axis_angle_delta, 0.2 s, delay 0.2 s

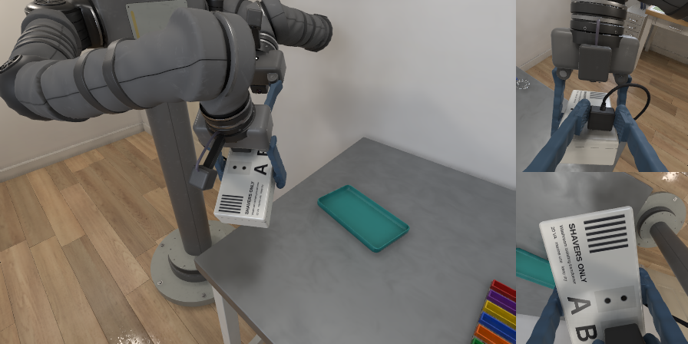R 635 -133 220, -21 38 -90, -82 -57 -5, 89. L 614 -138 293, 44 -69 -58, -86 -50 -6, 34. Camera 934 -385 511, -60 54 -59, 68 74 -2

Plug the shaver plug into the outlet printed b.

right position: 0.1 -0.3 0.9; rotation: 0.98 0.04 -0.21 0.8; gripper: 7.9
left position: -0.2 0.6 -1.1; rotation: 0.29 0.87 0.40 1.5; gripper: 2.4
